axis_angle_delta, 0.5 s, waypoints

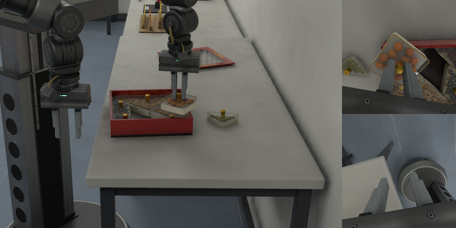R 425 -323 112, 0 0 -100, -81 -59 0, 38. L 491 36 123, 0 0 -100, -87 -49 -1, 15. Base. Camera 1353 -1122 691, -56 73 -40, 79 62 2

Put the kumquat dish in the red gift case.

right position: 0.0 0.0 0.0
left position: -8.7 -2.3 -1.6; rotation: -0.04 0.05 -1.00 5.5; gripper: 0.9
base: 0.0 0.0 0.0
